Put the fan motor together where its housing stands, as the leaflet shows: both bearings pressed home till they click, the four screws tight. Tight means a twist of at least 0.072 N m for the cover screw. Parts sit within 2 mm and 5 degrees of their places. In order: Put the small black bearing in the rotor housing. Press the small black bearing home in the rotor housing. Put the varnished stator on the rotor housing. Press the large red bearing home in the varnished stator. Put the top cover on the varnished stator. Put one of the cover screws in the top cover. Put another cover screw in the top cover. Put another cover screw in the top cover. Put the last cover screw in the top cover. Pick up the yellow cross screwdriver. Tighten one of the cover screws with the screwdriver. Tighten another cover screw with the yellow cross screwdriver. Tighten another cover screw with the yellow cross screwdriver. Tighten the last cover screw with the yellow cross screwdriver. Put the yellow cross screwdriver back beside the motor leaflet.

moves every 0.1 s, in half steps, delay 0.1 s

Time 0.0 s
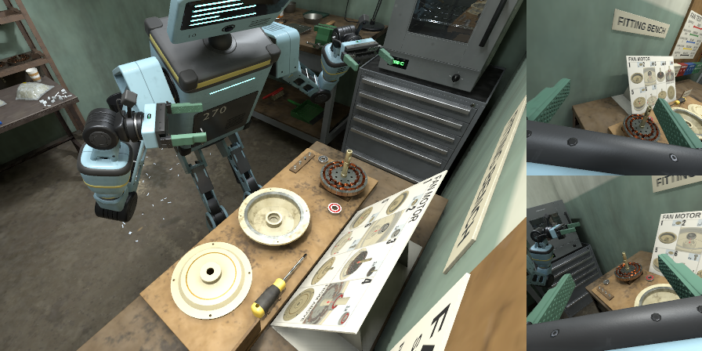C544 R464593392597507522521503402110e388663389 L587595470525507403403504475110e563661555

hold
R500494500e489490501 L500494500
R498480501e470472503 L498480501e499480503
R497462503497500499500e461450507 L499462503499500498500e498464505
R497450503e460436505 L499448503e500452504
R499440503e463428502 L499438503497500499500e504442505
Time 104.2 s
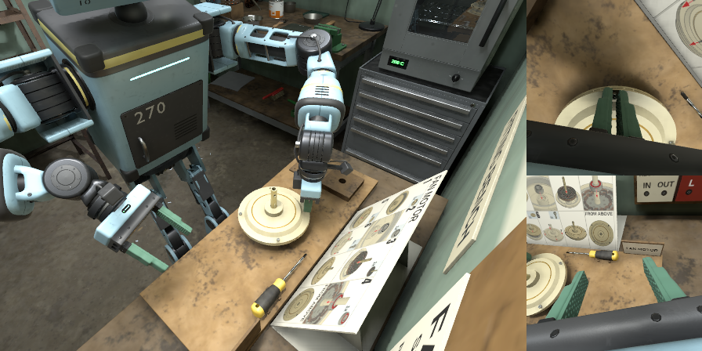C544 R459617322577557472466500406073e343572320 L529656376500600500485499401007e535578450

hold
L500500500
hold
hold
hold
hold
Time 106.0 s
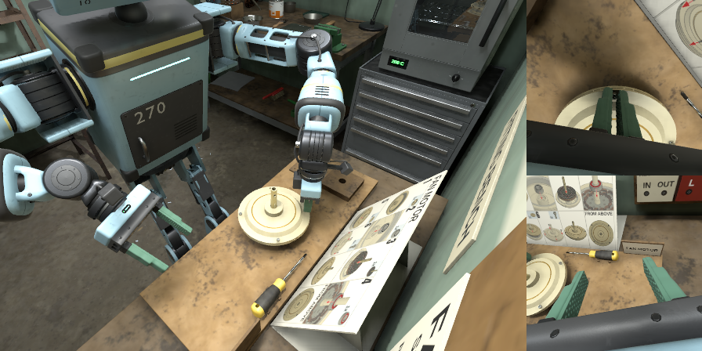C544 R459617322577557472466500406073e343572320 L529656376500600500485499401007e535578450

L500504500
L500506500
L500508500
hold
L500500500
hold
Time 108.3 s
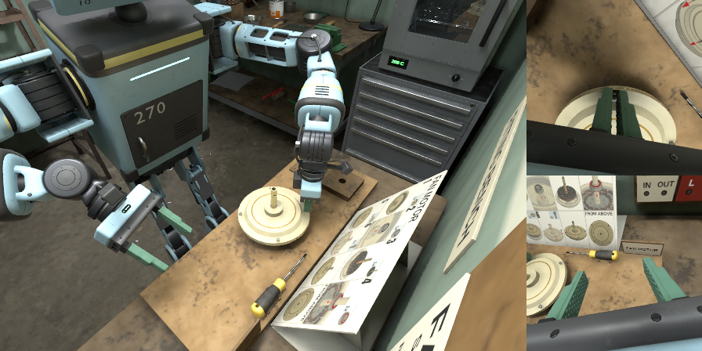C544 R459617322577557472466500406073e343572320 L529656376500600499485499401007e535578450

L500508500
hold
L500500500
hold
hold
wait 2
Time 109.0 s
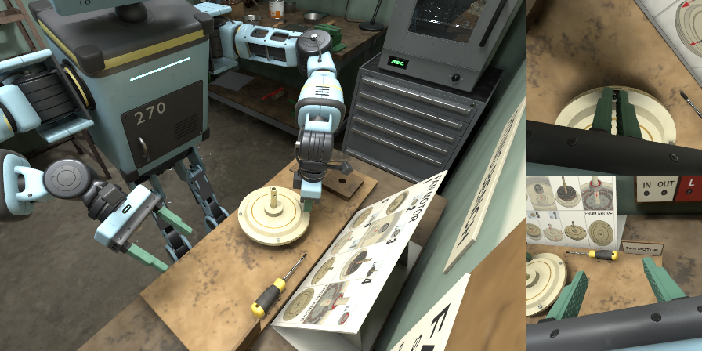C544 R459617322577557472466500406073e343572320 L529656376500600500485499401007e535578450

hold
L499490498
L499482498
L499476498
L498478501
L498486501
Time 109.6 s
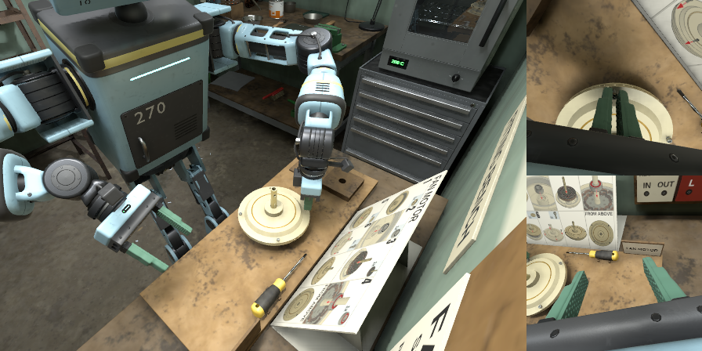C544 R459617322577557472466500406073e343572320 L529653376500600500485499401007e535577451

hold
hold
hold
L499504498
L499508498
L500510500
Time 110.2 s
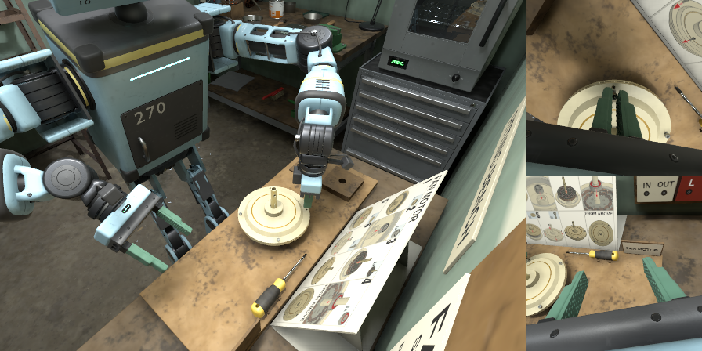C544 R459617322577557472466500406073e343572320 L529651376500600500485499401007e535576451

L500510500
L500510500
L500510500
L500512500
L500512500
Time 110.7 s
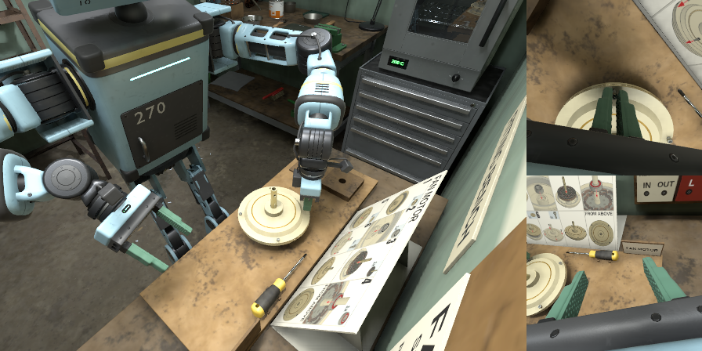C544 R459617322577557472466500406073e343572320 L529654376500600499485499401007e535577450

L500510500
L500500500
hold
hold
hold
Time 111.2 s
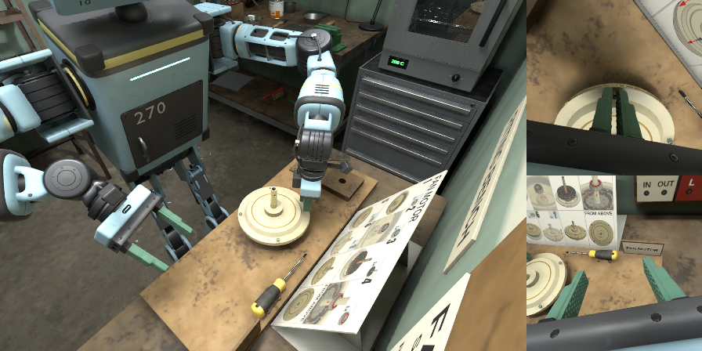C544 R459617322577557472466500406073e343572320 L529654376500600500485500401007e535578450

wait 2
L500498500
L500494500
L500490500
L501490502
L501494502
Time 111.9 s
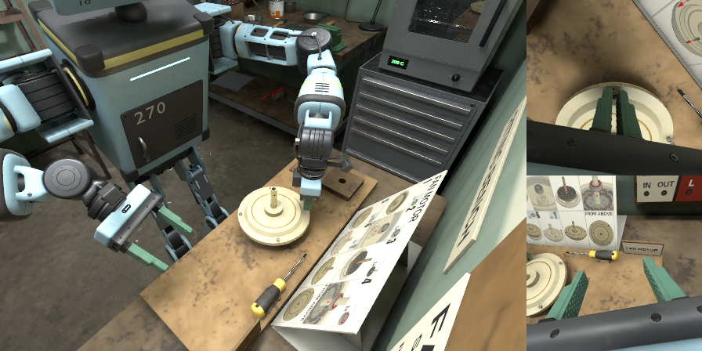C544 R459617322577557472466500406073e343572320 L529653376500600500485499401007e535577450

hold
L500504500
L500508500
L500510500
L500510500
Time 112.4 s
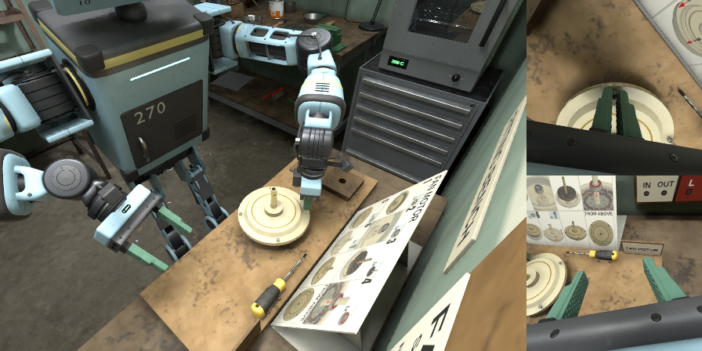C544 R459617322577557472466500406073e343572320 L529654376500600500485499401007e535577451

L500510500
L500510500
L500500500
hold
hold
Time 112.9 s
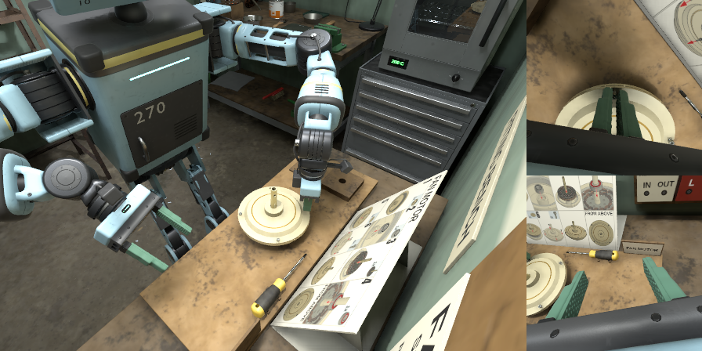C544 R459617322577557472466500406073e343572320 L529654376500600500485499401007e535578450

hold
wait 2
L500498500
L500494500
L500490500
L500490500
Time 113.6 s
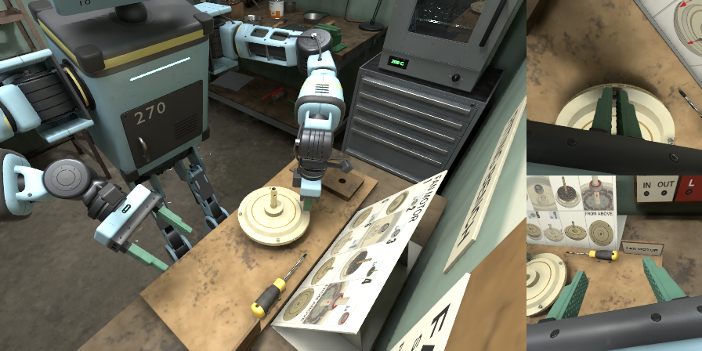C544 R459617322577557472466500406073e343572320 L529654376500600500485499401007e535578451

L501494497
L501500497
L499504498
L500508500
L500510500
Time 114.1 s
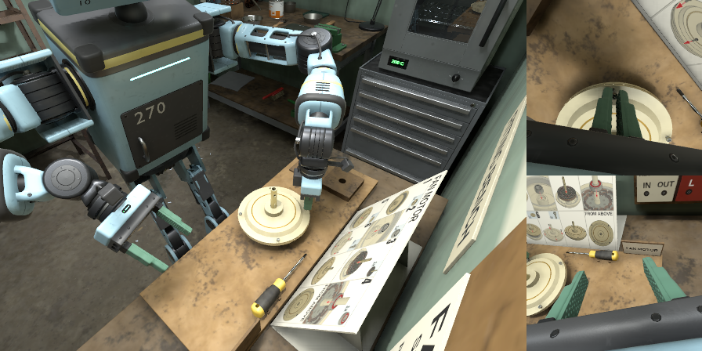C544 R459617322577557472466500406073e343572320 L529653376500600500485499401007e535577450

L500510500
L500510500
L500510500
L500500500
hold
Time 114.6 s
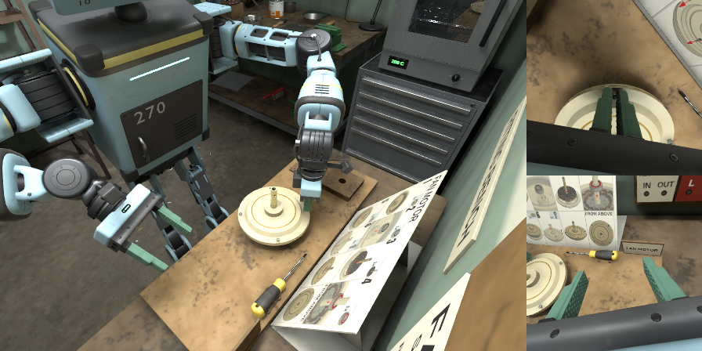C544 R458617322577557472466500406073e343572320 L529654376500600499485499401007e535578450

hold
hold
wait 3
L500496500
L500490500
L500488500
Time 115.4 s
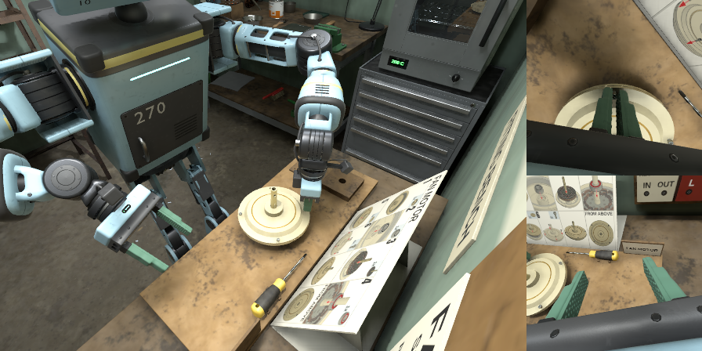C544 R459617322577557472466500406073e343572320 L529654376500600500485500401007e535578450

L502492499
L502498499
L500504500
L500508500
L500510500
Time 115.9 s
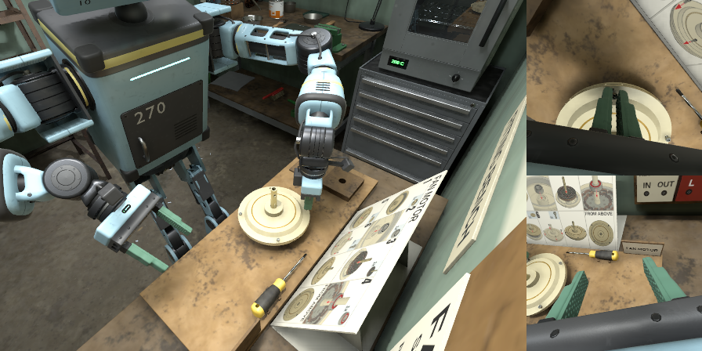C544 R459617322577557472466500406073e343572320 L529653376500600499485499401007e535577451

L500510500
L500510500
L500508500
L500500500
hold
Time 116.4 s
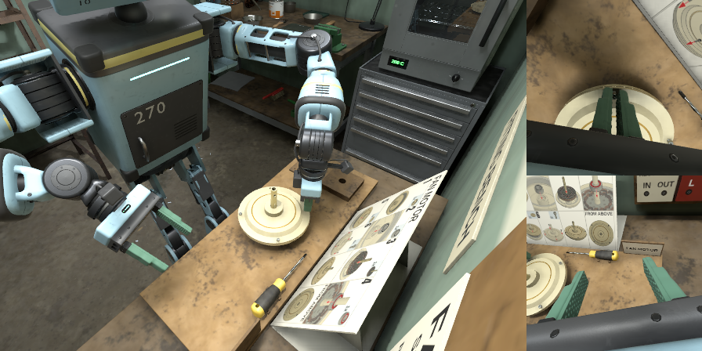C544 R459617322577557472466500406073e343572320 L529654376500600499485499401007e535578450

hold
hold
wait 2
L500498500
L500494500
L500490500
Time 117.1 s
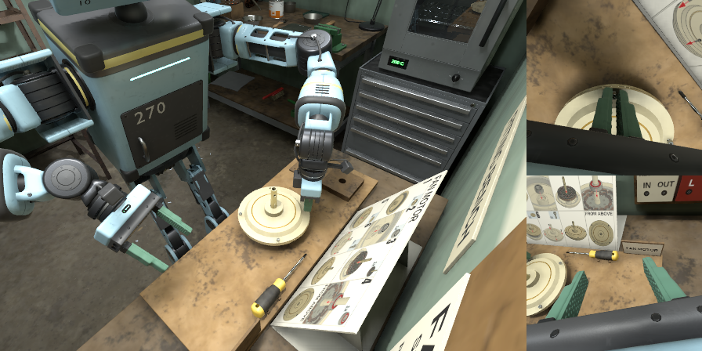C544 R459617322577557472466500406073e343572320 L529654376500600500485500401007e535578450

L500490500
L499494498
L499500498
L499506498
L500510500
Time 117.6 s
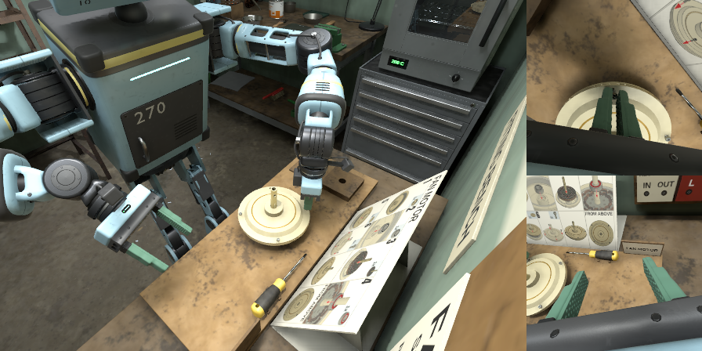C544 R459617322577557472466500406073e343572320 L529653376500600499485499401007e535577450

L500510500
L500500500
hold
hold
hold
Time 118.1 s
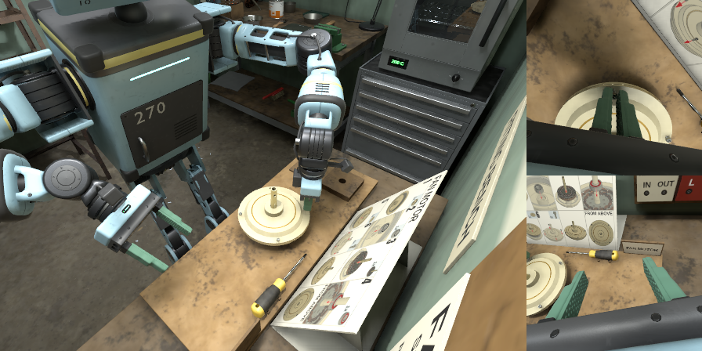C544 R459617322577557472466500406073e343572320 L529653376500600500485499401007e535578450

hold
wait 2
L500498500
L501496502
hold
hold
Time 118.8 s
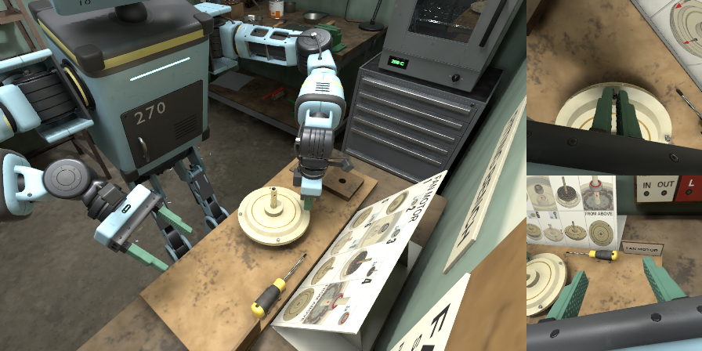C544 R459617322577557472466500406073e343572320 L529653376500600499485499401007e535577450

L498504501
L500506500
L500510500
L500510500
L500510500
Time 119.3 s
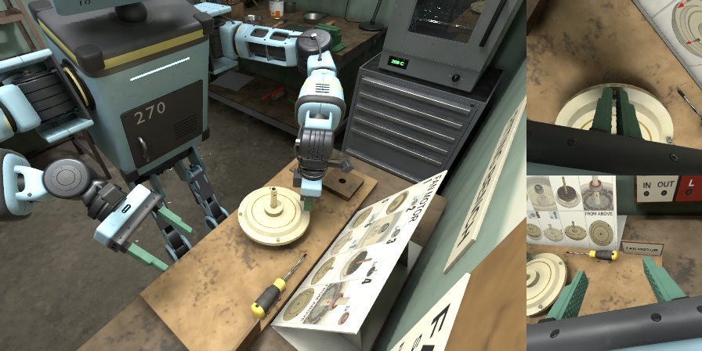C544 R459617322577557472466500406073e343572320 L529654376500600500485500401007e535578450

L500508500
L500500500
hold
hold
hold
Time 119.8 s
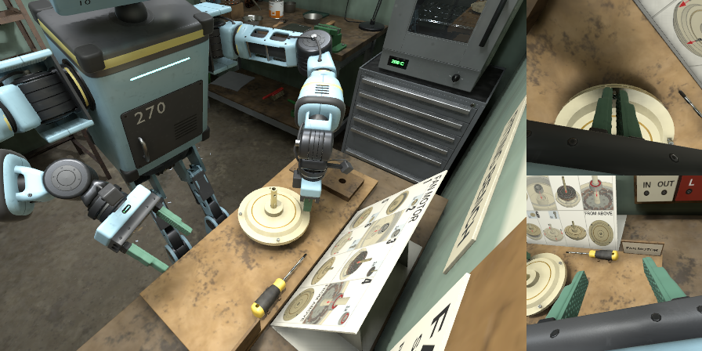C544 R459617322577557472466500406073e343572320 L529654376500600500485500401007e535578450

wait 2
L500498500
L500494500
L500488500
L500490500
L499494498
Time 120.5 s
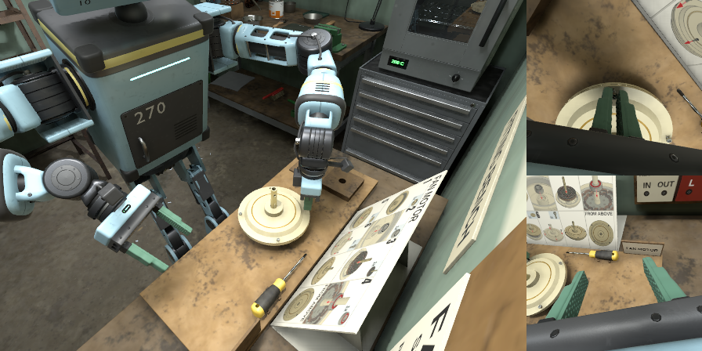C544 R459617322577557472466500406073e343572320 L529653376500600499485499401007e535578451

L499502498
L500506500
L500510500
L500510500
L500500500
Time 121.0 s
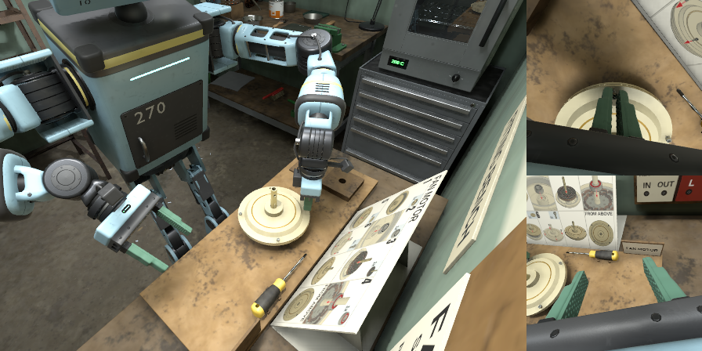C544 R459617322577557472466500406073e343572320 L529653376500600499485499401007e535578450

hold
hold
hold
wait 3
L500498500
L500496500
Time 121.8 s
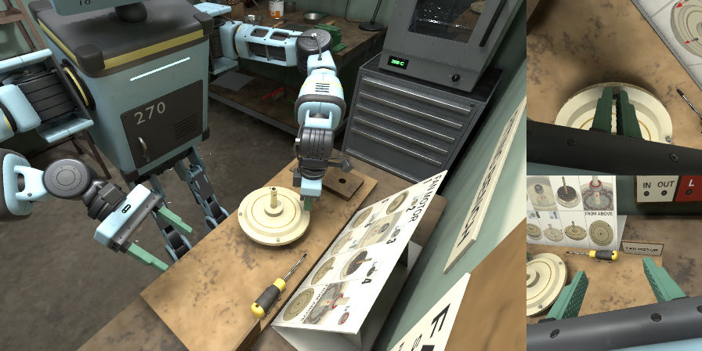C544 R459617322577557472466500406073e343572320 L529653376500600500485499401007e535578450

L501496502
hold
L503504501
L502508499
L500510500
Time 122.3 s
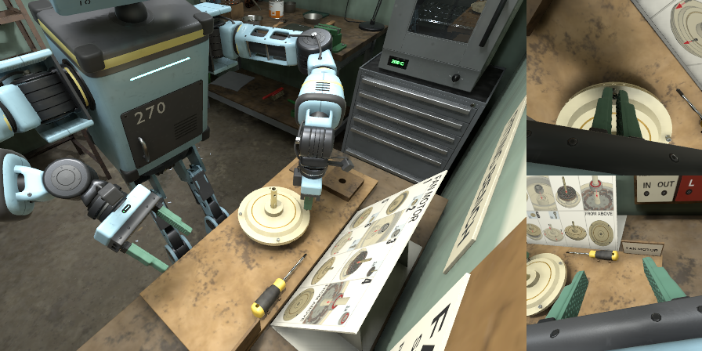C544 R459617322577557472466500406073e343572320 L529653376500600499485499401007e535578451

L498508501
L500508500
L500510500
L500500500
hold
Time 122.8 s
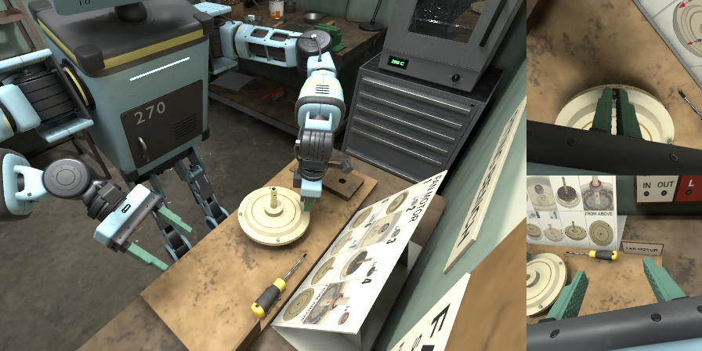C544 R459617322577557472466500406073e343572320 L529655376500600499485499401007e535579450

hold
hold
hold
hold
L500492500
L500484500
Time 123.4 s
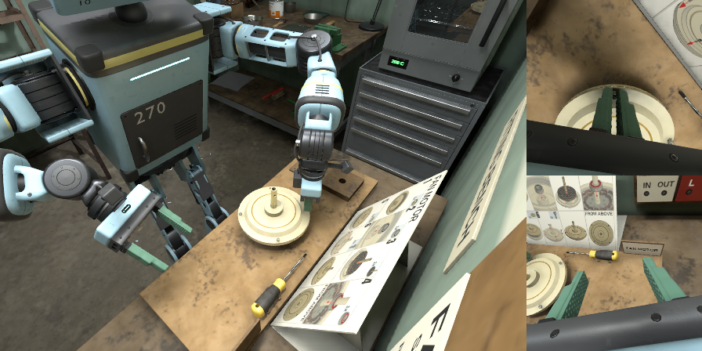C544 R459617322577557472466500406073e343572320 L529654376500600500485499401007e535579451

L498480501
L498482501
hold
L500496500
hold
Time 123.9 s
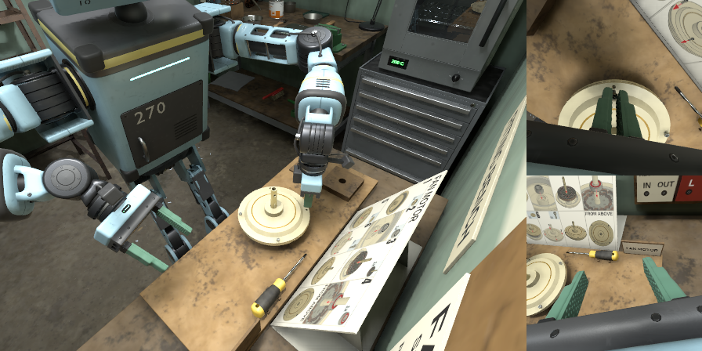C544 R459617322577557472466500406073e343572320 L529650376500600499485499401007e535576451

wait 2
L502504499
L502510499
L502512499
L500512500
L500512500
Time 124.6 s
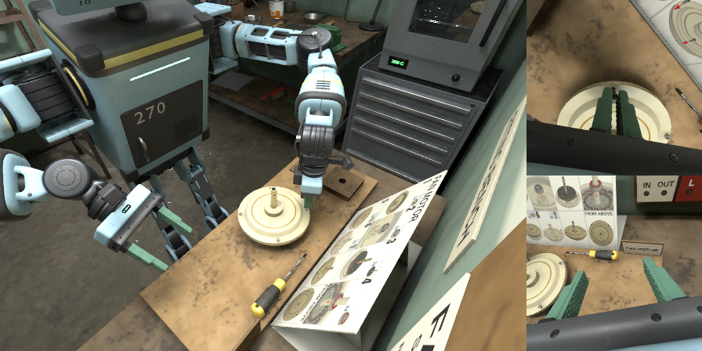C544 R459617322577557472466500406073e343572320 L529652376500600499485499401007e535577451

L501512502
L501512502
L500512500
L500510500
L500508500
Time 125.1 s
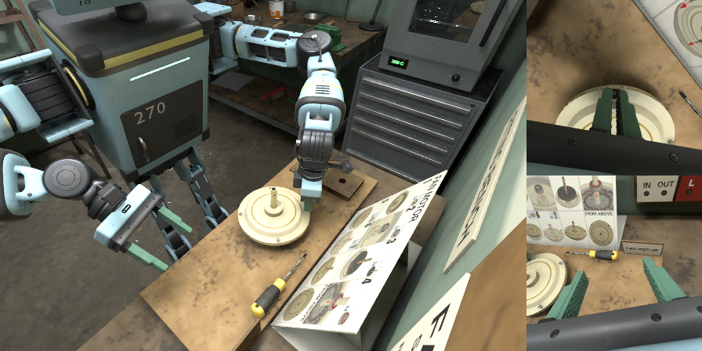C544 R459617322577557472466500406073e343572320 L529655376500600500485500401007e535579451

L499506498
L500500500
hold
hold
hold
